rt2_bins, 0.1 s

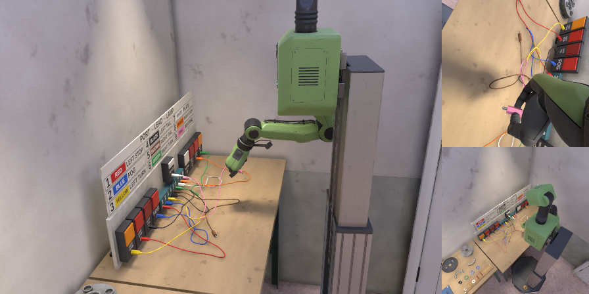R 288 -260 148, 13 -65 -75, 56 67 -48, 1, tips 17 35 106, 19 55 107, 6 45 63, -10 43 56. Base. Camera 146 1217 877, 13 -91 -39, -99 -12 -4

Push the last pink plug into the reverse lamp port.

0 135 124 129 138 121 103 254 128 126 129 128 130 129 128 128 128 128 128 128 128 128 128
